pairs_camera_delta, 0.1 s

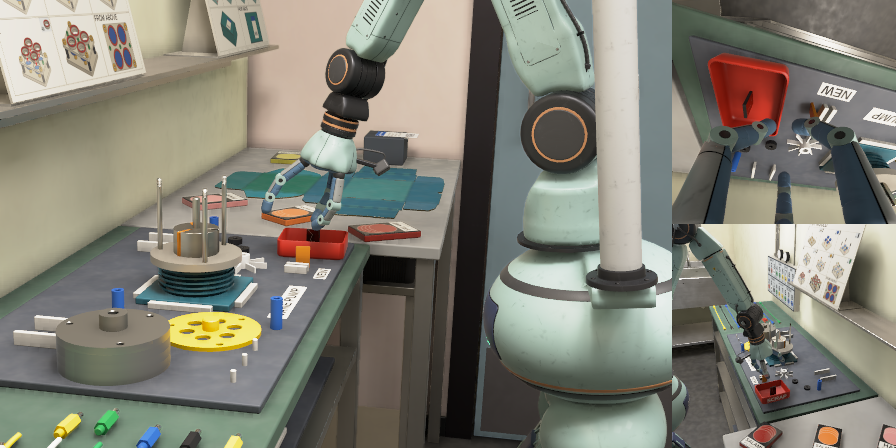R -41 -11 1592, -29 93 24, -41 10 -91, 60, tips 0 -19 147, 16 10 147, -66 38 147. Base. Camera 465, 3 -97 -24

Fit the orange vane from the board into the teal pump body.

position x=-5 y=+8 z=-31 rotation rx=-0.2 ry=-0.1 rz=+0.0 grip=-1 thumb thumb_x=+0 thumb_y=-1 thumb_z=+0 index index_x=+0 index_y=+0 index_z=+0 middle middle_x=+0 middle_y=+0 middle_z=+0 | base forward=+0 left=+0 turn_left=+0.0
